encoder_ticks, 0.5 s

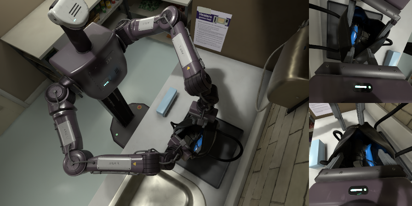R joints 77 34 -81 75 -44 26 -125, 623 3 1064, 13 83 -55, 99 -16 0, 110. L joints 119 12 -126 67 -61 42 -110, 619 69 1127, 5 -20 -98, -98 -19 -1, 37. Torso joints 802. Base. Camera 690 -219 1907, -36 29 -89, 79 60 -12
2919,2435,1130,2896,1545,2344,622,110,3405,2185,619,2805,1353,2522,802,37,802,0,0,2048

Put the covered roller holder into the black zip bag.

2919,2434,1130,2894,1545,2344,622,110,3474,2439,684,3175,1363,2399,878,76,801,0,0,2048
